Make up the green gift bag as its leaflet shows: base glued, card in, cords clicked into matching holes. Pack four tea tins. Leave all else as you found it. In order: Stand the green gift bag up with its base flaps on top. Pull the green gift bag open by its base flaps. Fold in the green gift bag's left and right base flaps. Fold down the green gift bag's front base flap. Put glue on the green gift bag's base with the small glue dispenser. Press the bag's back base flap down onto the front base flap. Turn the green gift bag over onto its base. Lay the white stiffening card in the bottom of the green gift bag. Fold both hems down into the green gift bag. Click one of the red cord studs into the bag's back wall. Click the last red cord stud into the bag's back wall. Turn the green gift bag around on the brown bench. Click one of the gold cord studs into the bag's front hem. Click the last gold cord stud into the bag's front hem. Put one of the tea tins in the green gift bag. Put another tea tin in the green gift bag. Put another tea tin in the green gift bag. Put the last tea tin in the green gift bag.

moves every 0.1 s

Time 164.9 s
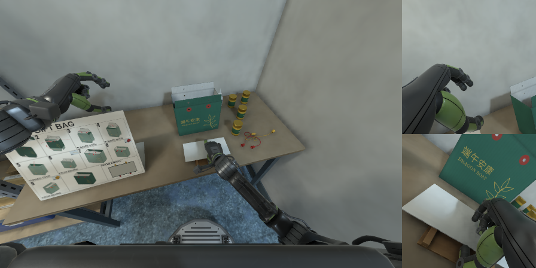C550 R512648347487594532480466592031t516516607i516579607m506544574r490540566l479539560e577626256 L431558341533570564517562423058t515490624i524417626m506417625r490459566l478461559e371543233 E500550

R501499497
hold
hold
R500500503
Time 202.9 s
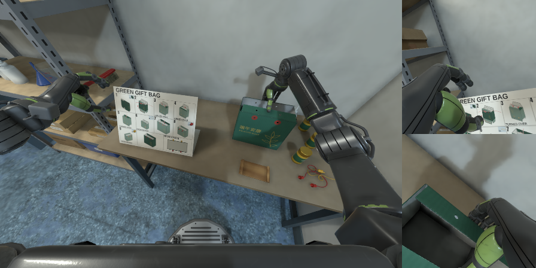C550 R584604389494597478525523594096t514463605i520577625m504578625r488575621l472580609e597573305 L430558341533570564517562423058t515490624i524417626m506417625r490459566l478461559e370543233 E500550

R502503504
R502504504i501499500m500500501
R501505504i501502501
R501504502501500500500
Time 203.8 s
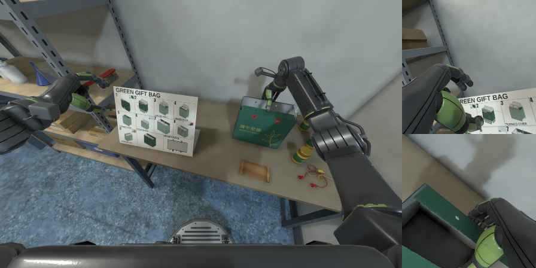C550 R584606391494597477524523594096t514463605i522577626m504578626r488575621l472580609e595572307 L430558341533570564517562423058t515490624i524417626m506417625r490459566l478461559e370543233 E500550

hold
hold
hold
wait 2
R501501500502500500500
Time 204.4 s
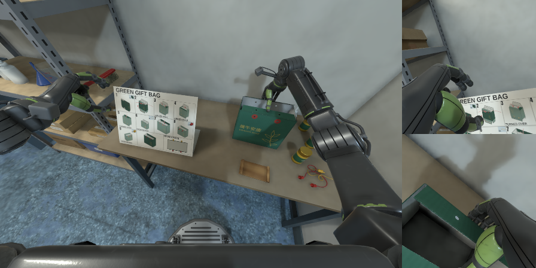C550 R584606391494597477524523594096t514463605i522577626m504578626r488575621l472580609e595572307 L430558341533570564517562423058t515490624i524417626m506417625r490459566l478461559e370543233 E500550

hold
hold
hold
R501490500
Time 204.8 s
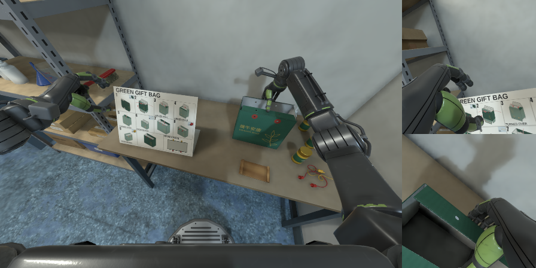C550 R585606392494597478524523594096t515463605i522577626m504578626r488575621l472580609e595573306 L430558341533570564517562423058t515490624i524417626m506417625r490459566l478461559e370543233 E500550

R501481500501501500500
R501477499
R500477498501500499500
R499478495503500499500
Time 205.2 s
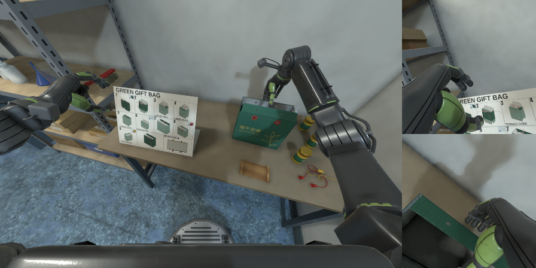C550 R584596391495598480525521595096t515464606i522577626m504578626r488575621l472580609e595569307 L430558341533570564517562423058t515490624i524417626m506417625r490459566l478461559e370543232 E500550

R499479491505500499500
R498484486507500498500
R496486482510500497500
R495488479511500497500
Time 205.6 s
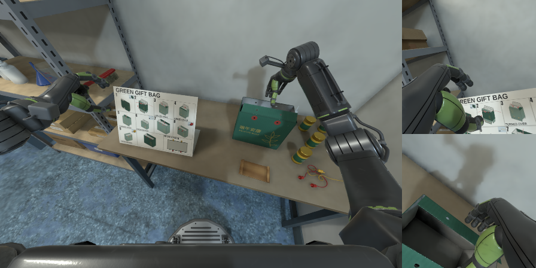C550 R583589386499600493526507596096t515464606i522577626m504578626r488575621l472580609e602572302 L430558341533570564517562423058t515490624i524417626m506417625r490459566l478461559e370543232 E500550

R496489480511500498500
R497493487506500499500
hold
R500499500
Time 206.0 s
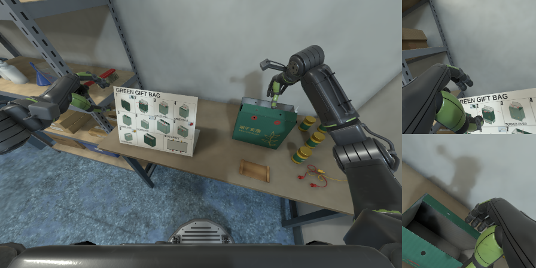C550 R582587382500600501526499597096t515464606i522577626m504578626r488575621l472580609e607575298 L430558341533570564517562423058t515490624i524417626m506417625r490459566l478461559e370543233 E500550

hold
Rt493503503i499508500m500509500r499508501l502501501
Rt490512509i499512500m500511500r500514501l503499501
Rt491520513m500510500l502499501
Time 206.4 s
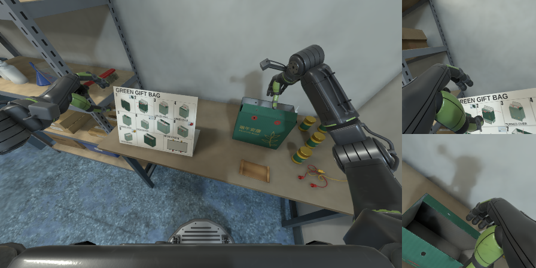C550 R582587382500600500526500597096t507470612i521586626m504586626r488584622l474580610e607575298 L430558341533570564517562423058t515490624i524417626m506417625r490459566l478461559e370543233 E500550

Rt493516510r500508500l500502500
Rt497515507
Rt499516505l500504500
Rt502517504l500503500
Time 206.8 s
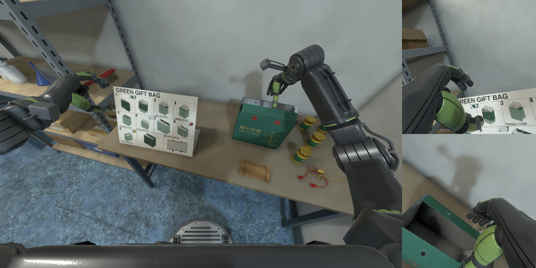C550 R582587382500600500526500597083t503492622i521589626m504589626r488589622l474584610e607575298 L430558341533570564517562423058t515490624i524417626m506417625r490459566l478461559e370543233 E500550

Rt502514502l500503500
Rt502511501l499505499
Rt501506500l499505499
Rl499505499
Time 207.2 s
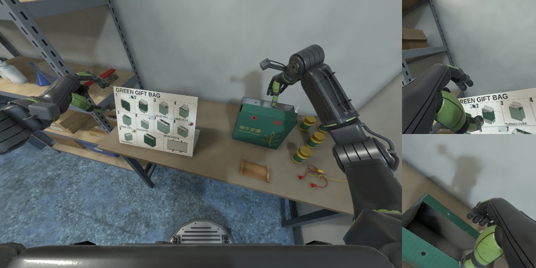C550 R582587382500600500526500597069t505505624i521589626m504589626r488589622l473590609e607575298 L430558341533570564517562423058t515490624i524417626m506417625r490459566l478461559e370543233 E500550

hold
hold
R498500492500502500500
R495502487500505500500
R496510490
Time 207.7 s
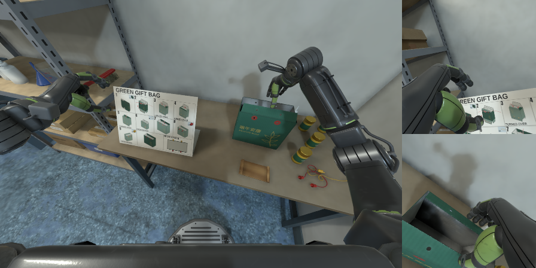C550 R580588379500600501530499595068t505506624i521589626m504589626r488589622l473590609e607576297 L430558341533570564517562423058t515490624i524417626m506417625r490459566l478461559e370543233 E500550

R499518496
R501519499
R501516499
R501514499t502500500
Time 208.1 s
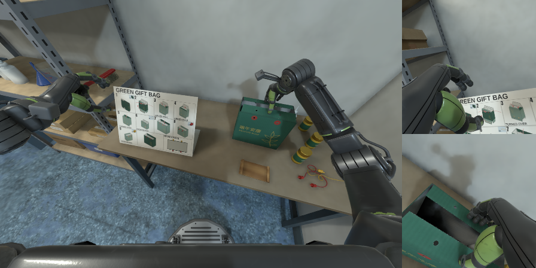C550 R580595379500600501530499595068t505506624i521589626m504588625r488589622l473590609e608580295 L430558341533570564517562423058t515490624i524417626m506417625r490459566l478461559e370543233 E500550

R501514499t504500499m500502499
R501516499t506500499m501505499
R501518499t508501500i501500500m501506500
R501515499t509500501m500501500
